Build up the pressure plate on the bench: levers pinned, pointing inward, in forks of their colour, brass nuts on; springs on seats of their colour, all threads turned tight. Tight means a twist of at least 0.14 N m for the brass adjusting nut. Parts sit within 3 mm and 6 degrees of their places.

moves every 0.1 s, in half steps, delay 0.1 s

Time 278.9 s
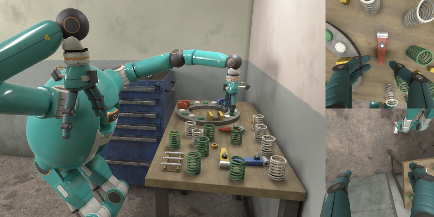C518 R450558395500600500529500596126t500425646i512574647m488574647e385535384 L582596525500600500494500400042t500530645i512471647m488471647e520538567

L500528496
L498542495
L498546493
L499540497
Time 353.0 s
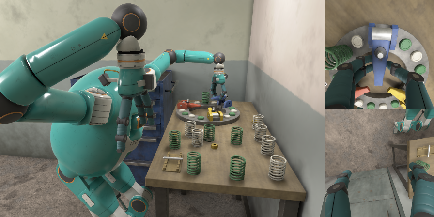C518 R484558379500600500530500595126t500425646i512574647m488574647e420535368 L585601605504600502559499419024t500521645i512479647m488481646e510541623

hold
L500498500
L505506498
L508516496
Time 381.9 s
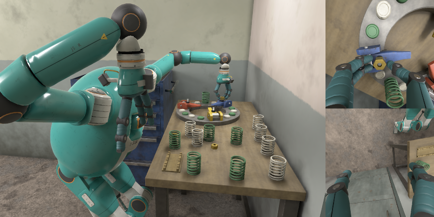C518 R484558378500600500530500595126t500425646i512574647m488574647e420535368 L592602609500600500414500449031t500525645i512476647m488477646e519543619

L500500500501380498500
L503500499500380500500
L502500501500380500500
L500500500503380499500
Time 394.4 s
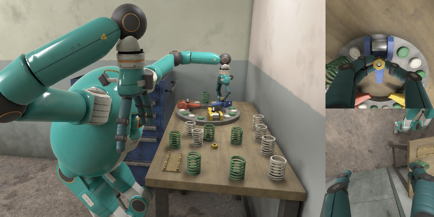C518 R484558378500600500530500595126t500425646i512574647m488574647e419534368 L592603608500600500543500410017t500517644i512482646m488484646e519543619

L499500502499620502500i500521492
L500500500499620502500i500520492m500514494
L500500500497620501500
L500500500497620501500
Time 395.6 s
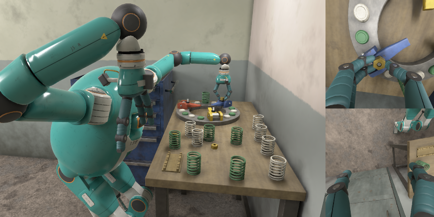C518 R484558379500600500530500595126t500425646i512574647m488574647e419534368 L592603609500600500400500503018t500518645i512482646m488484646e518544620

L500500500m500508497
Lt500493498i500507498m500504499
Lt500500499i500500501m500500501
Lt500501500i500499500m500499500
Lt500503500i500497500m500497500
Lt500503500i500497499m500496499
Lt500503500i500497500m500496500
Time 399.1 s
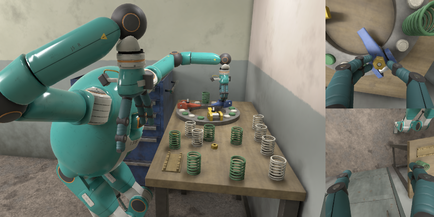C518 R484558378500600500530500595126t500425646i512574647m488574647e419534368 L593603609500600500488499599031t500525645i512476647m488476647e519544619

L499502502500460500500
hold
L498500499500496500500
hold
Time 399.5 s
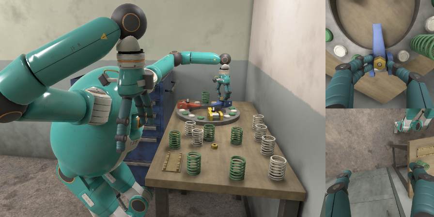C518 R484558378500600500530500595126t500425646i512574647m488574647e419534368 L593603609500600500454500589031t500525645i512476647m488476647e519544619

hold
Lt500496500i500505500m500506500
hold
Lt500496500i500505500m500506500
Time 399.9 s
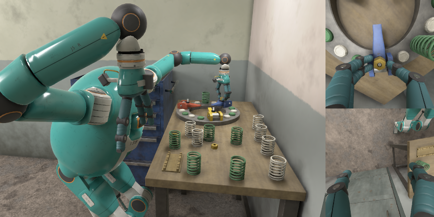C518 R484558378500600500530500595126t500425646i512574647m488574647e419534368 L592603609500600500454500589028t500523645i512478647m488478647e519544619

Lt500496500i500505500m500504500
Lt500493498i500506498m500507498
Lt500485494i500512496m500513495
Lt500481491i500514494m500516493
Lt500482492m500515494
L500498500500512500500t500482493i500514495m500515495
L500498500500536500500t500481492i500515494m500516494
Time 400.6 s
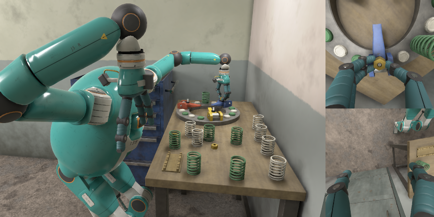C518 R484558379500600500530500595126t500425646i512574647m488574647e419534368 L592603609500600500454500589019t500519644i512483646m488483646e519544619

L500500500500566500500t500480492
L500500500500594500500
L500498500499612502500i500516494m500516494
L500500500499620502500
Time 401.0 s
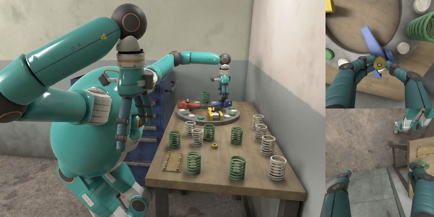C518 R484558378500600500530500595126t500425646i512574647m488574647e419534368 L592603609500600500498500600018t500518645i512483646m488483646e519544619

L500500500499620502500t500479490i500517493m500518493
L500498500500620500500t500478490i500518493
L500500500500620500500i500517493
L500500500499620502500t500479490m500517493
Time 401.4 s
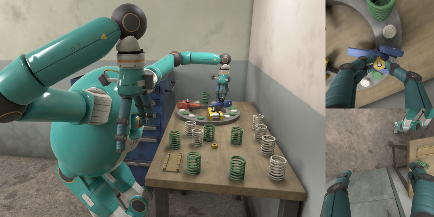C518 R484558378500600500530500595126t500425646i512574647m488574647e419534368 L593603609500600500569500573018t500518645i512483646m488483646e519544619

L500500500499620502500t500479491i500517494
L498500499499620502500
L498498499500620500500
L498500499499620502500
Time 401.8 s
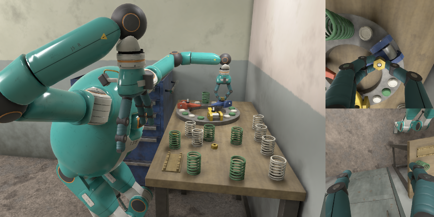C518 R484558378500600500530500595126t500425646i512574647m488574647e419534368 L593603609500600500598500481018t500518645i512483646m488484646e519544619

L498500499499606502500t500480492m500516494
L500500500499580502500t500481492i500516494
L500500500500550500500m500515494
L500500500500524500500t500482492i500513495
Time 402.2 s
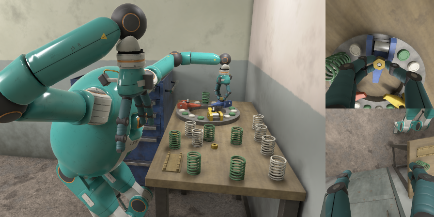C518 R484558378500600500530500595126t500425646i512574647m488574647e419534368 L592603609500600500558501419018t500518645i512484646m488483646e519545620

Lt500483493i500509497
Lt500484493i500508497m500514495
Lt500485494i500507497
Lt500492497i500504499m500507498
Lt500499500i500501500m500501500
Lt500501500i500499500m500499500
Lt500503500i500497500m500497500
Lt500503500i500496500m500496500
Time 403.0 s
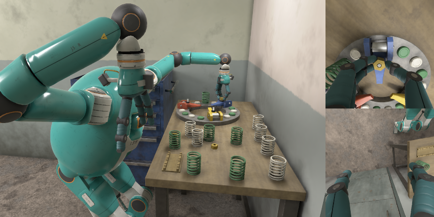C518 R484558379500600500530500595126t500425646i512574647m488574647e419534368 L593603609500600501549501413019t500520645i512485646m488482647e519545619

Lt500504500i500494500m500495500
Lt500504500i500493500
Lt500502500
Li500497500
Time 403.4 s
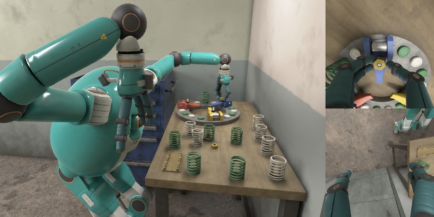C518 R484558378500600500530500595126t500425646i512574647m488574647e419534368 L592603609500600501549501413029t500524645i512479646m488477647e519545620

hold
L500500500500482500500
L500498500500450500500
L500498500500444500500
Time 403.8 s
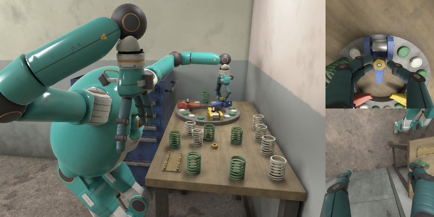C518 R484558378500600500530500595126t500425646i512574647m488574647e419534368 L592603609500600501554501416032t500525645i512476646m488476647e519545620

L500500500500470500500
L500500500500492500500
hold
hold
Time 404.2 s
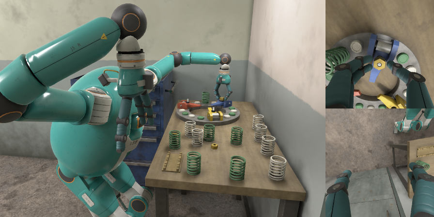C518 R484558378500600500530500595126t500425646i512574647m488574647e419534368 L592603609499600500573501432032t500525645i512476646m488476647e519545619

Lt500492500i500507500m500506499
Lt500490500i500510500
Lt500495500m500506500
Lt500501500i500499500m500505500
Lt500493497i500504498m500504498
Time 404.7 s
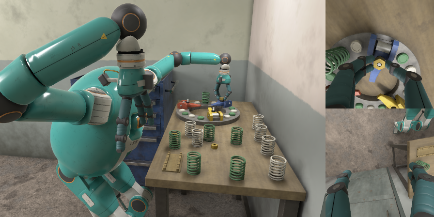C518 R484558378500600500530500595126t500425646i512574647m488574647e419534368 L592602609499600500573501432023t500521646i512481647m488481647e519545619

Lt500479491i500514495m500513495
Lt500469484i500523491m500521491
Lt500475488i500518493m500517493
L498500499500506500500t500477489i500518493
L498500499500520500500
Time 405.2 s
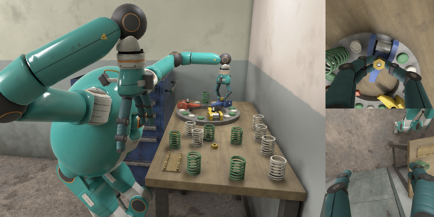C518 R484558378500600500530500595126t500425646i512574647m488574647e419534368 L593603609499600500573501432018t500517645i512482646m488482646e519545619

L498500499498530499500t500475488i500520492m500518493
L498500499498532499500t500472486i500521491m500521491
L498500499500524500500t500470483i500523490m500523490
L496500499500514500500t500468482m500525489
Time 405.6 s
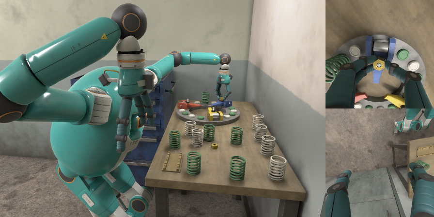C518 R485558379500600500530500595126t500425646i512574647m488574647e419534368 L593603609500600500559500419016t500517645i512485645m488482646e519545620

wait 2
Lt500476488i500515494m500520492
Lt500491497i500505498m500507498
Lt500501500i500499500m500499500
Lt500502500i500498500m500498500
Lt500503500i500497500m500497500
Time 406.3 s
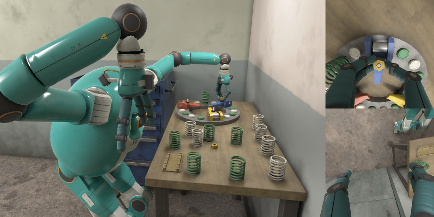C518 R485558379500600500530500595126t500425646i512574647m488574647e419534368 L593603609501600500556500417018t500518645i512485645m488481646e518544620

Lt500503500i500496500m500496500
Lm500497500
L500500500t500502500m500499500
hold
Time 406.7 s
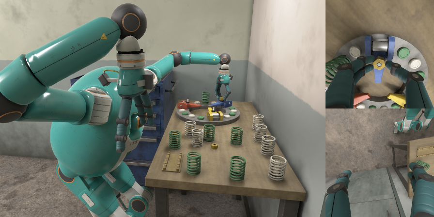C518 R484558378500600500530500595126t500425646i512574647m488574647e419534368 L592603609500600500555500417026t500522645i512480646m488477646e518544620

hold
L500500500500496500500
L500498500500474500500
L502498501500454500500
L502500501500466500500
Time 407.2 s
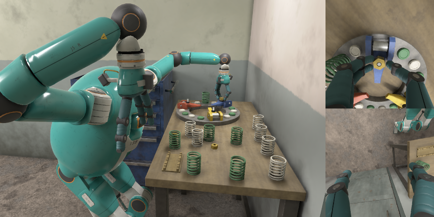C518 R484558378500600500530500595126t500425646i512574647m488574647e419534368 L592603609500600500562500421027t500523645i512480646m488477646e518544620

L500500500i500501500
L500500500500498500500
hold
Lt500496500i500498501m500503500
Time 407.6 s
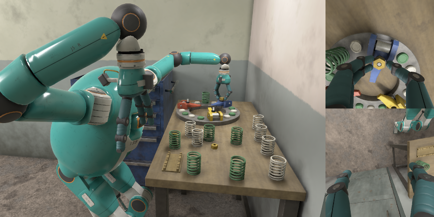C518 R484558378500600500530500595126t500425646i512574647m488574647e419534368 L592602609500600500573500432027t500523645i512479646m488477646e519545620

Lm500504500
Lt500496500m500504500
Lt500496500m500504500
Lt500496499i500504499m500503499
Lt500487495i500511497m500509497
L500500500500502500500t500485494i500513496m500512496
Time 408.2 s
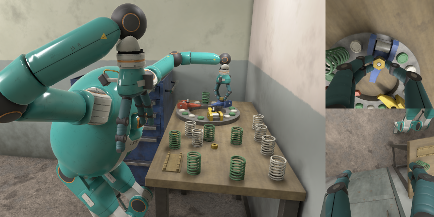C518 R484558378500600500530500595126t500425646i512574647m488574647e419534368 L592602609500600500573500432022t500519645i512479646m488481647e519545620

L498500499500512500500t500484493i500512496m500513495
L498500499500522500500t500481491i500514495m500515494
L498500499500526500500t500478489i500516494m500517493
L498500499500524500500t500475487i500518493m500520492
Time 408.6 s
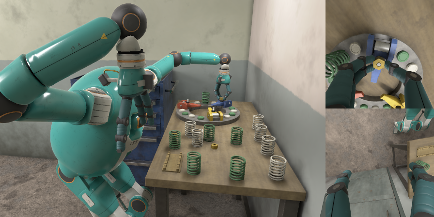C518 R484558378500600500530500595126t500425646i512574647m488574647e419534368 L592603609500600500567500426019t500517645i512481646m488482646e518545620

L498500499500516500500t500473485i500520492m500522490
Lt500470483i500521491m500525489
L498500499
hold
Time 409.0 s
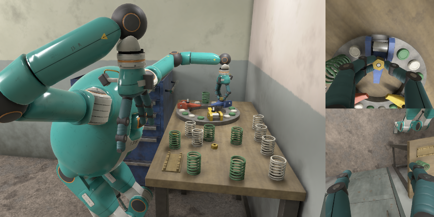C518 R485558379500600500530500595126t500425646i512574647m488574647e419534368 L593603609500600500558500419018t500517644i512483645m488481646e518544620

Lt500477488i500514494m500520492
Lt500492497i500505498m500507498
Lt500501500i500499500m500499500
Lt500502500i500498500m500498500
Lt500503500i500497500m500497500
Lt500503500i500497500m500497500
hold
Li500498500m500499500
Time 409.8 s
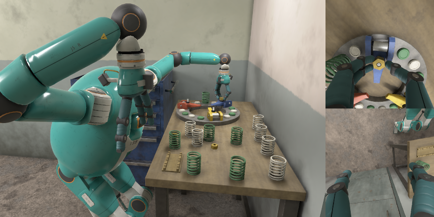C518 R484558378500600500530500595126t500425646i512574647m488574647e419534368 L592603609500600500558500418025t500521645i512480645m488478646e518544620

L500500500500496500500
L499500502500476500500
L499498502500460500500
L499498502500470500500i500501500
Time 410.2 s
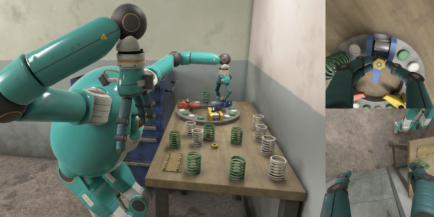C518 R484558378500600500530500595126t500425646i512574647m488574647e419534368 L592603609500600500567500426027t500522645i512478645m488477646e518544620

Lt500502500i500499500
Li500498501m500499500
Lt500503501
Lt500497501i500502501m500503500
Lt500492501i500504501m500504501
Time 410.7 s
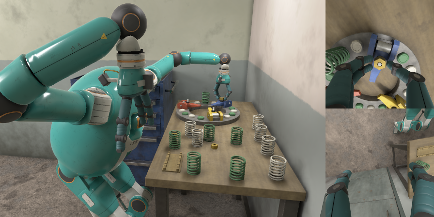C518 R484558378500600500530500595126t500425646i512574647m488574647e419534368 L592603609500600500573500432030t500524645i512477646m488477646e518544620

Lt500495500m500504500
Li500505500m500505500
L500500500t500501500i500501500m500506500
hold
Lt500491497i500506498m500504498
Lt500479491i500516494m500512494
